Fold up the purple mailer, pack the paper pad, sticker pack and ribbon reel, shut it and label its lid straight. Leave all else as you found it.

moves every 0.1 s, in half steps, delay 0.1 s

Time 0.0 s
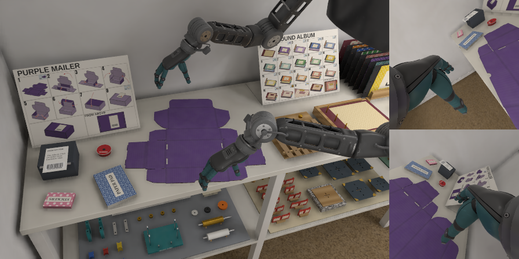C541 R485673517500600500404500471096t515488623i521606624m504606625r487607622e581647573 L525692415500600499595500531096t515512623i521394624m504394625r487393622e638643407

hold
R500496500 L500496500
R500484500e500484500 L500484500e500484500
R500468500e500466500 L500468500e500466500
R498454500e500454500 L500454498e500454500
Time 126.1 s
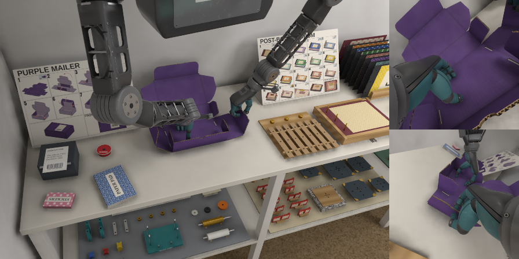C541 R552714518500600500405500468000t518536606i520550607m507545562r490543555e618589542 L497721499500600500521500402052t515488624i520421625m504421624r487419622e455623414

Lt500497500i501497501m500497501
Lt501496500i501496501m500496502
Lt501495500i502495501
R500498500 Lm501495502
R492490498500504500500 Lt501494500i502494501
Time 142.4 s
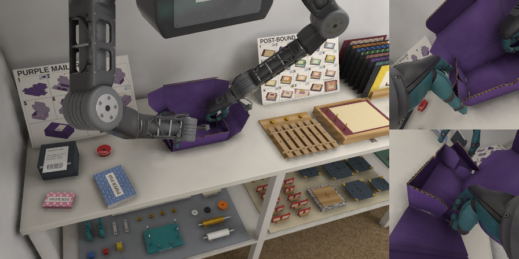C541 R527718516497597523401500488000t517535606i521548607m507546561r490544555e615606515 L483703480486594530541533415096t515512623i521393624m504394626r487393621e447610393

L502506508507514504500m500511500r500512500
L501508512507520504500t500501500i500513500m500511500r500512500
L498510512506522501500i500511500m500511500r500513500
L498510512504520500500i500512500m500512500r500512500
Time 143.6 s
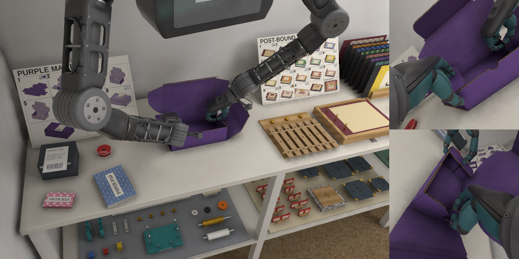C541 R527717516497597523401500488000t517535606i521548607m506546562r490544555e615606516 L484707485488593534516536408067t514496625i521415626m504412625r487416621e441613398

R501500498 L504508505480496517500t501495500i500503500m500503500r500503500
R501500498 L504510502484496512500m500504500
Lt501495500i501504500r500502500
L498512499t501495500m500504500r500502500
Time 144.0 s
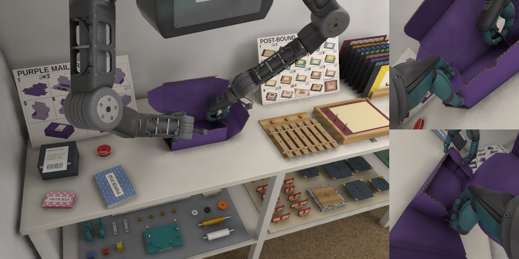C541 R527717516497597523401500488000t517535607i521548607m506546562r490544555e615605516 L484707485480594526516530406065t514494625i520415625m504414625r487419621e447613397

Lt501494500i501505500
Lr500502500
Rt501504498i500496497 Lm500504500
Rt500501499i500499499
Rt500498500i500501500
Rt500496501i500503501
Rt500493500i500509501m500500501r500499501
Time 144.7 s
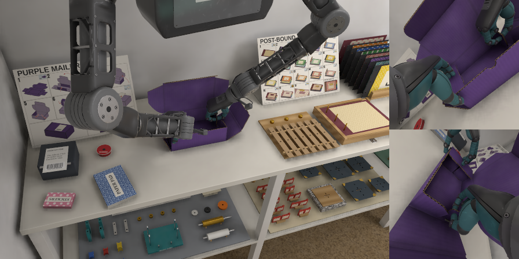C541 R527717516497597523401500488000t516533607i521550608m506545562r490544555e615606516 L484707485480594527516530406065t515494625i520415625m504414625r487421622e447613397

Rt499482500i498521500m500498504r500498505
Rt498481504i498522500m500499506r500497506
Rt499488502i497518499m500500506r500497507
Rt500499498i497509499m500500506r500499505
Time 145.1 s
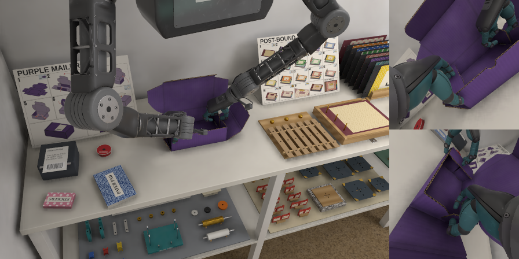C541 R527717516497597523401500488023t516518608i520568608m506544566r490541560e615606516 L484707485480594527516530406065t515494625i520415625m504414625r487421622e447613397

Rm500500505r500500504
R503488499m500499504
R512452495497500501500t500501499i499500500
R524422493492498502500r500500501
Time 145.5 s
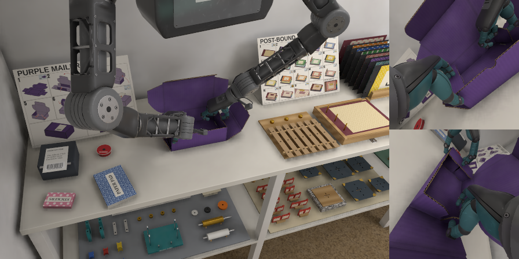C541 R528715515497597523401500488028t516517606i517577607m506544573r490540565e617603517 L484707485480594527516530406065t515494625i520415625m504414625r487421622e447613397

R545416492481494506500
R561426496473492508500
R577440509473488513500
R583460519475488516500
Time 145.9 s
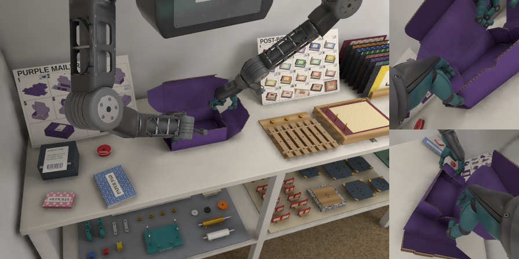C541 R535701514493599511401495485027t516517606i516577607m506543574r490540566e625590525 L484707485480594527516530406065t515494625i520415625m504414625r487421622e447613397

R592488526481490515500
R583510526489492512500
R544526514494496508500
R504536502
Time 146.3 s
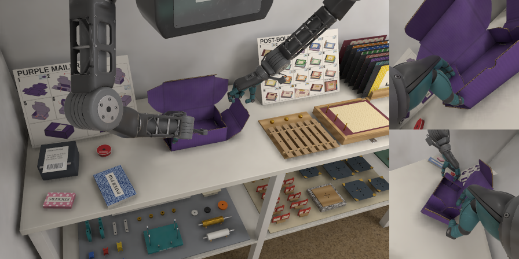C541 R553696518483598497404482479027t516517606i516576607m506543574r490540566e631578525 L484707485480594527516530406065t515494625i520415625m504414625r487421622e447613397

R486542497500500500500
R488536496
R493520496
hold
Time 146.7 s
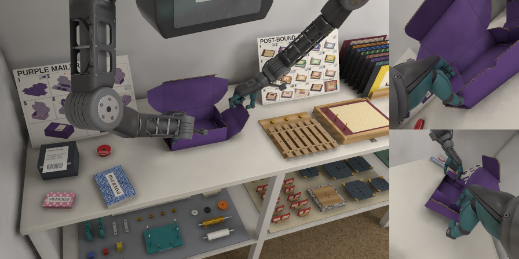C541 R552705517481598496404481479027t516517606i516576607m506543574r490540566e628585522 L484707485480594527516530406065t515494625i520415625m504414625r487421622e447613397

hold
hold
R502502501t501505500i501495500
R504504502
R505504503i501495500
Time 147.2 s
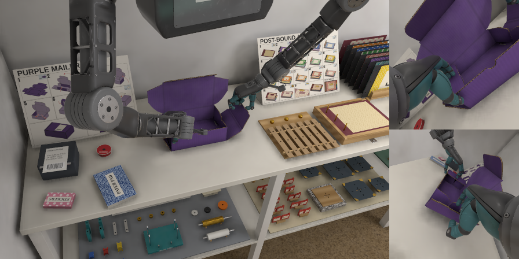C541 R552705517481598496404481479026t516518606i516576607m506543574r490540566e628585522 L484707485480594527516530406065t515494625i520415625m504414625r487421622e447613397

Ri500495500
Rt500501500i500495500
R502500501t500501500i500495500
Rt500496500i501495500
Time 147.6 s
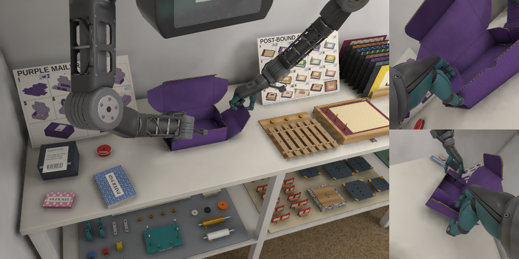C541 R552706517481598496404481479018t517523606i517568607m506543574r490540566e628586522 L484707485480594527516530406065t515494625i520415625m504414625r487421622e447613397

Ri501495500
Ri501495500
Ri500495500
Ri500495500
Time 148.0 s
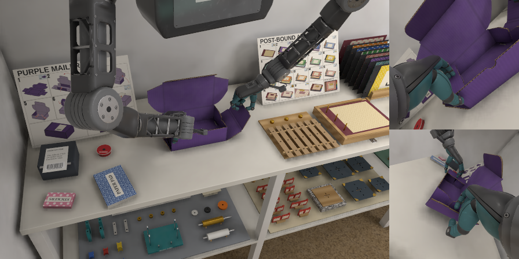C541 R553706517481598496404481479019t517519606i518562608m506543574r490540566e628586522 L484707485480594527516530406065t515494625i520415625m504414625r487421622e447613397

R497500501i500495500
R490500497502500496500i501495500
R482498495502500492500i501495500
R474502493502500488500i501495500
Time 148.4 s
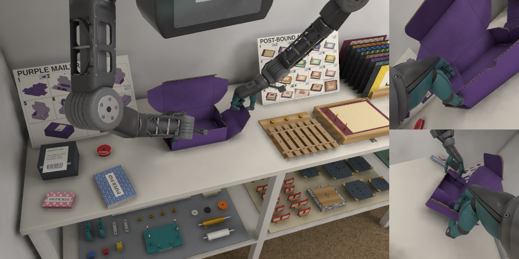C541 R552706517482598496404482479016t517519606i519557608m506543574r490540566e628586522 L484707485480594527516530406065t515494625i520415625m504414625r487421622e447613397

R470506493503500486500t500501500i499500500
R467512489503500486500t500505499i500497498r500500499
R469518490502500488500t500511498i501493495m500500497r500500497
R472524492503500490500t501516496i503487492
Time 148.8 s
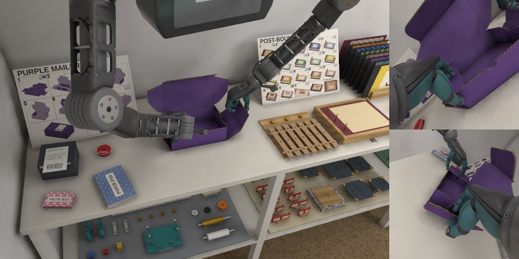C541 R545708515493600498403493479011t517522606i519553607m506543574r490540566e622589533 L484707485480594527516530406065t515494625i520415625m504414625r487421622e447613397

R476526494t501513496m500500497r500500497
R482516495501500498500t502515495i502489495m500500497r500500497
R483510493t502514495m500500497r500500497
Rt502514494m500500497
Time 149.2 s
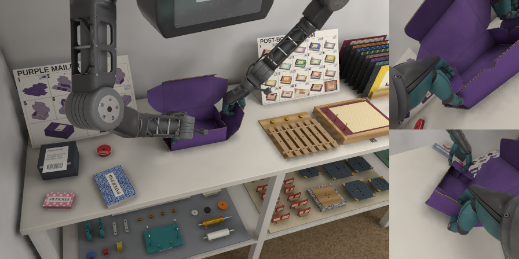C541 R543711515497600500402497479000t517530606i521545601m507543570r490541562e619591537 L485707485480594527516530406064t514494625i519415625m503414625r487421622e447613397

Rm500500497r500500497 L497512496494500499500
Ri502490494m500500497r500500497
Rm500500497 Lt502494500i502506501m501504501r500501500
L500510496
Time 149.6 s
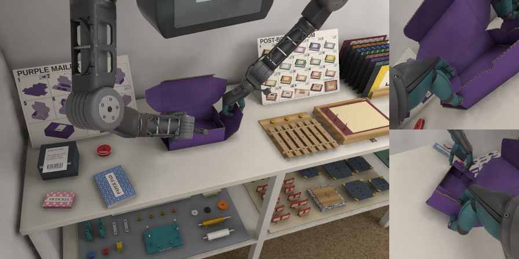C541 R543711515498600500402498478000t518531608i520545605m507543566r490543561e619592537 L484707485479594526516530406063t514493625i519415625m503414624r487421622e447613397

Rt501513491m500501498r500500497 Lm501505500
R486504497t501511494i502492494r500500498 Lm501505500
R494502499t501504498i501497498m499500500r500500499
R503500504t500499500i500501500m500499501r500499500
R505500503t500496501i500502501
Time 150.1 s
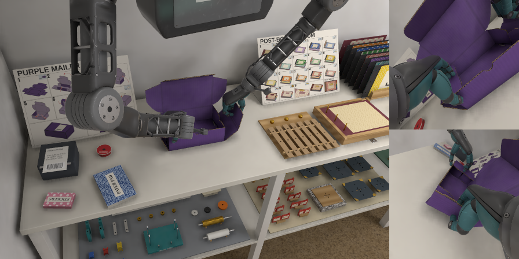C541 R543711515497600500402497478000t518531608i520546605m506544564r490544560e619592537 L484707485479594526516530406063t514492625i520415625m504414625r487422622e447613397

R505498503t500494501i500504501
R512492502497502505500t499490498i498520502m500501503r500499502
R522484505496500512500t499491499i497519502m500500506r500498504
R529480504497500514500t499495499m500500506
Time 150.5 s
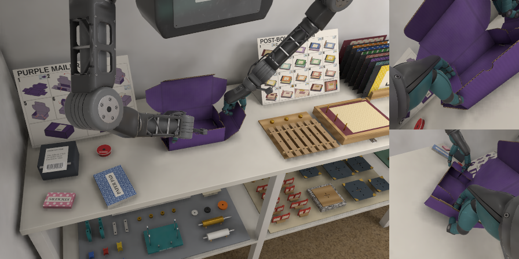C541 R546709515493600498403493479017t517521607i519562607m507544567r490542562e623589531 L484707485480594526516530406063t515492625i520415626m504414625r487422622e447613397

R528480508498500512500t500502499m500500506r500499503
R526478507499502511500t501507499r500499502
R522478509499502511500m500500503
R514486503t500504500
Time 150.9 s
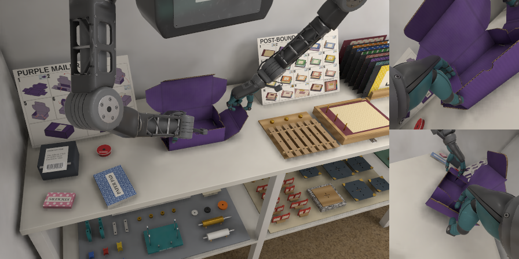C541 R551705517485599497403485480016t517524607i517566608m507544573r490540565e628586524 L484707485480594526516530406062t515492625i520415626m504414625r487422622e447613397

hold
R500500500
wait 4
R501500498
hold
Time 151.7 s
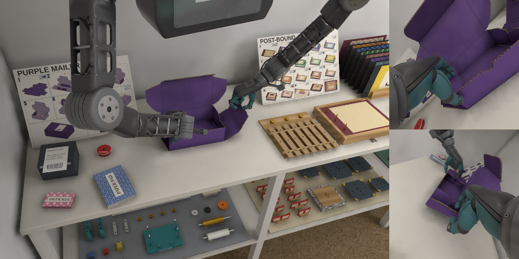C541 R552704517483599497404483480013t517527607i517567608m507543574r490540566e629584522 L484707485480594526516530406062t515492625i520415626m504414625r487422622e447613397

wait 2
Rt500503500i500495500
hold
Rt500503500i500495500
Rt500503500i500495500
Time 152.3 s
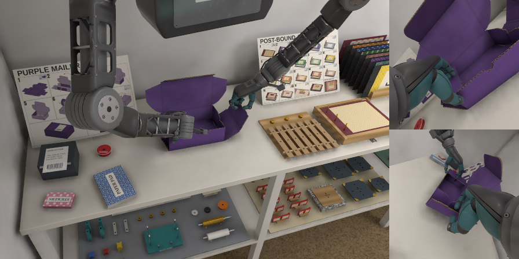C541 R552704517483599497404483480010t517529607i518563608m507543574r490540566e629584522 L484707485480594526516530406062t515492625i520415626m504414625r487422622e447613397

R500500500t500503500i500495500
Rt500503500i500495500
Rt501503500i501495500
Rt501503500i501495500
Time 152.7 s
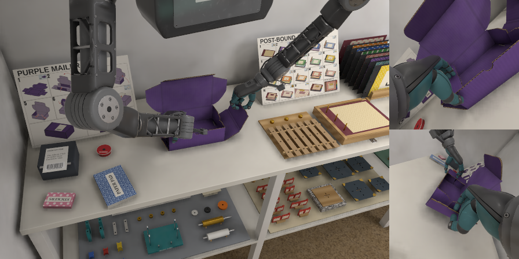C541 R551704517483599497404483480003t517532607i518558608m507543574r490540566e629584522 L484707485480594526516530406062t515492625i520415626m504414625r487422622e447613397

Rt500503500i501495500
Rt499503499
Rt500504499
Rt501504497i501495497m500500499
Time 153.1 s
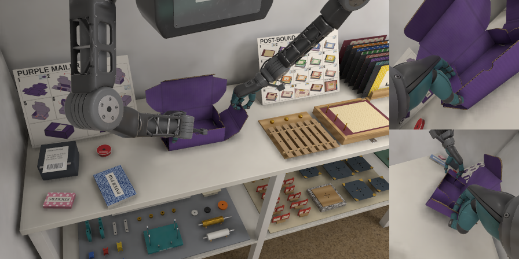C541 R551704517483599497404483480000t518536607i519553609m507543574r490540566e629584522 L484707485480594526516530406062t515492625i520415626m504414625r487422622e447613397

Rt501509494i502490493m500500497r500500497
Rt502514491i503485489
R500502500m500500497r500500497
R500504500500498496500t502515491i504484489m500500497r500500497
R497508496501498489500m500500497
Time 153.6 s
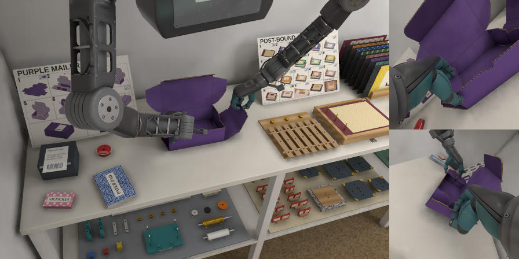C541 R551704517483599497404483480000t518537606i519552608m507544571r490540562e629585522 L484707485480594526516530406063t515492625i520415626m504414625r487422622e447613397

R491510495502500483500m500500497r500500497
R487514495503500481500m500500497r500501497
R486518497504500484500
R483524493503502486500t502514492m500500497r500501498
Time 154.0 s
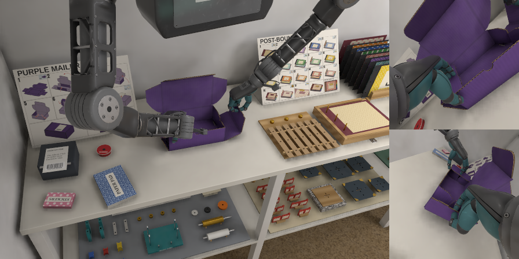C541 R549707516494600498403494479000t518537605i519551608m507544567r490541559e626586530 L484707485479594526516530406062t515492625i520415626m504414625r487422622e447613397

R481524492503502486500
R485522494503500486500m500501497r500501498
R487518495502498488500
R488512496502498492500
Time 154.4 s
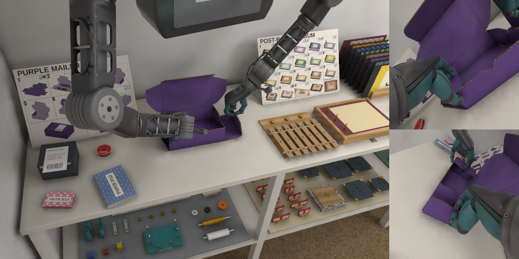C541 R546712515505600501402505479000t518537605i519551608m507545563r490542556e616590543 L484707485479594526516530406062t515492625i520415626m504414625r487422622e447613397

R493506496
hold
hold
hold
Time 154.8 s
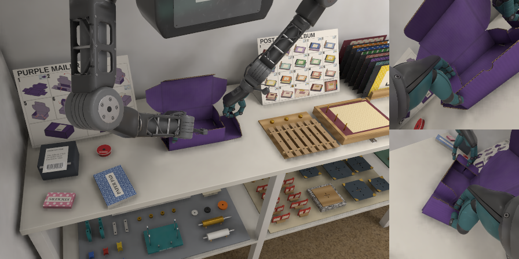C541 R545712515507600502402507479000t518537605i519551609m507545563r490542556e615591544 L484707485479594526516530406062t515492625i520415626m504414625r487422622e447613397

R496482498
R495462497498500504500
R483454493498500499500
R465456488501500494500
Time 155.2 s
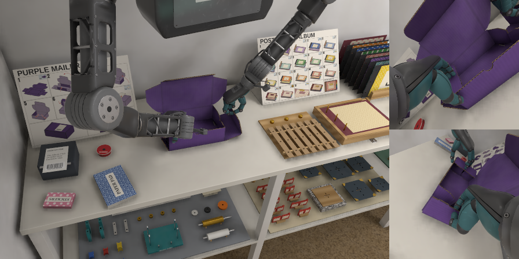C541 R544706515507600502402507480000t518537605i519551609m507545563r490542556e616587547 L484707485479594526516530406062t515492625i520415626m504414625r487422622e447613397

R449462484502500488500t502513493i504485487r500501500
R441470482504498484500
R436480480503498481500
R438490481503498481500
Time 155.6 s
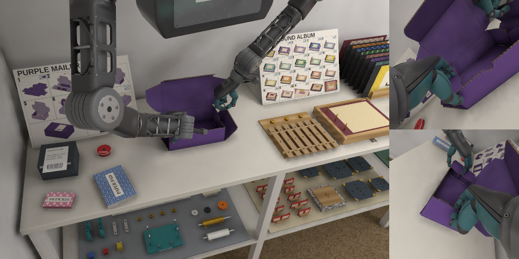C541 R533700512518598504404518480000t518537605i519551609m507545563r490543556e607591554 L484707485479594526516530406062t515492625i520415626m504414625r487422622e447613397

R460496486500498487500
hold
R496500498500500500500
Rt502513495
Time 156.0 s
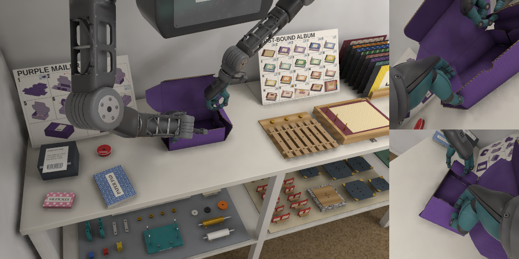C541 R529699510524597505405525480000t518537604i519551609m507545563r490543556e601594556 L484707485479594526516530406062t515492625i520415626m504414625r487422622e447613397

hold
hold
R526500507496500512500t501510497i503488490
R553498515494500524500t500503499i501495497
R568498520493500530500t500499500i500501500
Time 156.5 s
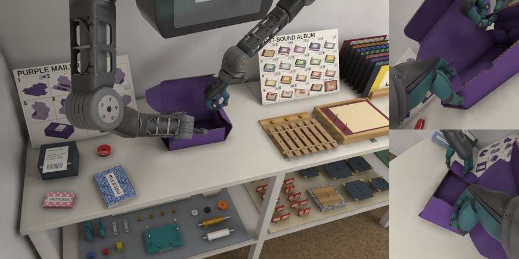C541 R530699511521598505404522480000t518537605i519551609m507545563r490543556e604593555 L484707485480594526516530406063t515492625i520415626m504414625r487422622e447613397

R563496518492500532500t500497500i499503500
R550492513493500526500t500495500i499506500
R535486507495498518500t499483501i498519500m500499505r500498504
R515480506496500516500t497481508i497524502m500499506r500499505
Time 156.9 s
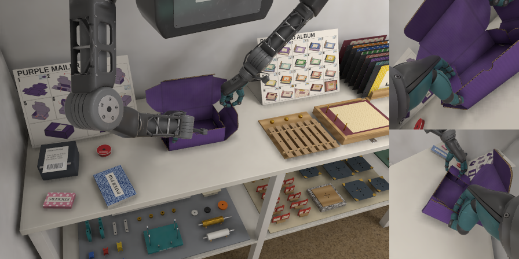C541 R543698514499600500402500480003t517532605i519555609m507545563r490543556e621581544 L484707485480594526516530406062t515492625i520415626m504414625r487422622e447613397

R518482505498500512500t497482509i497522502m499500507r500499505
R520488501498500508500t498491504m499500506r500499505
R520494506t500497498m500500505r500499505
R518496505501500503500r500499504
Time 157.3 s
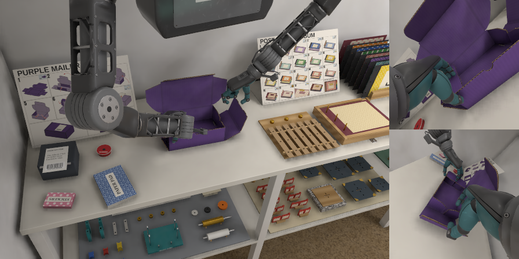C541 R546694515492600498403492479034t515513613i515579611m506544571r490541562e627578537 L484707485480594526516530406062t515492625i520415626m504414625r487422622e447613397

R517496507500500504500m500500502
R520496506t500500499e522492450
R521498507499500502500e516492461
R520498506501500503500e513490471
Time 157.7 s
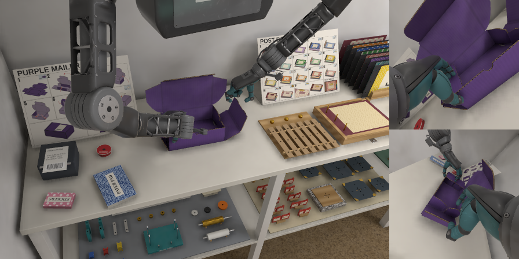C541 R550694516490599498403490479034t515513610i515581611m506544574r490540566e631576528 L484707485480594526516530406062t515492625i520415626m504414625r487422622e447613397

R517496507500500504500e511490474
R520496504500500504500e509490480
R532498508499500506500
R559500518497500510500
